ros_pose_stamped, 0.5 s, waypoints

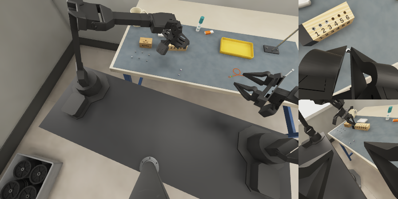R 219 -220 217, 41 83 -38, 88 -46 -6, 66. L 423 68 102, 37 -23 -90, -44 -90 5, 9. Camera -152 21 630, 37 14 -92, 36 -93 0
right_pose: {position: {x: 0.2186, y: -0.2199, z: 0.2173}, orientation: {x: -0.719, y: -0.416, z: -0.464, w: 0.309}}
right_gripper: {position: 0.0660}
left_pose: {position: {x: 0.4234, y: 0.0679, z: 0.1017}, orientation: {x: 0.951, y: -0.216, z: 0.212, w: 0.072}}
left_gripper: {position: 0.0087}

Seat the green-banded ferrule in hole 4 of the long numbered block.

right_pose: {position: {x: 0.2188, y: -0.2196, z: 0.2184}, orientation: {x: -0.719, y: -0.417, z: -0.463, w: 0.307}}
left_pose: {position: {x: 0.5126, y: 0.0850, z: 0.0854}, orientation: {x: 0.964, y: -0.154, z: 0.202, w: 0.076}}
left_gripper: {position: 0.0000}
